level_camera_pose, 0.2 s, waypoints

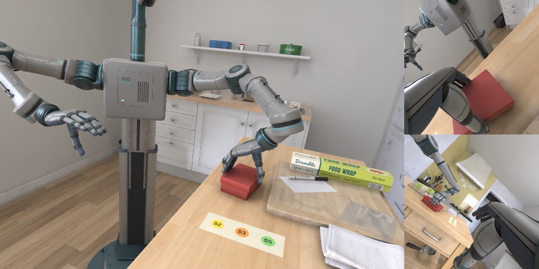R -288 259 656, 65 71 -27, 66 -70 -27, 93, tips 15 -10 122, 21 103 119, 4 105 123, -13 105 119, -28 102 98. L 159 336 691, 3 100 1, 83 -2 -55, 89, tips 14 8 122, 20 -97 121, 4 -95 123, -12 -95 119, -28 -90 104. Camera 382, 3 30 95, 100 -10 0
R428565414565571473566430473093t500500500i500500500m500500500r500500500l500500500 L540584423503600501583498445089t500500500i500500500m500500500r500500500l500500500

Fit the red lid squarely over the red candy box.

L540585423503600501583498445074t499491502i500503501m500504500r500502501
